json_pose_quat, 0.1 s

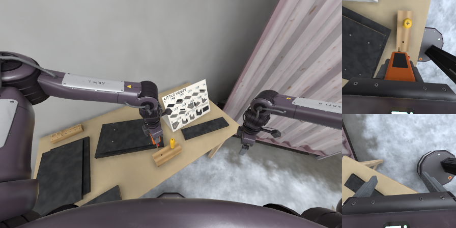R 401 -386 1003, -8 -16 -98, -90 44 0, 110. L 416 79 1045, -2 2 -100, -86 -50 1, 42. Base. Head 0 50. Camera 131 -6 1571, 64 0 -77, 0 -100 0
{"right": {"position": [0.401, -0.386, 1.003], "rotation": [0.075, 0.526, -0.846, 0.047], "gripper": 0.110}, "left": {"position": [0.416, 0.079, 1.045], "rotation": [0.005, -0.867, 0.499, 0.015], "gripper": 0.042}, "base": [0.000, 0.000, 0.000], "head": [-0.002, 0.871]}

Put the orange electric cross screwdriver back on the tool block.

{"right": {"position": [0.402, -0.385, 1.003], "rotation": [0.075, 0.526, -0.846, 0.049]}, "left": {"position": [0.417, 0.080, 1.046], "rotation": [0.004, -0.867, 0.499, 0.015], "gripper": 0.032}, "base": [-0.014, -0.021, 0.000]}
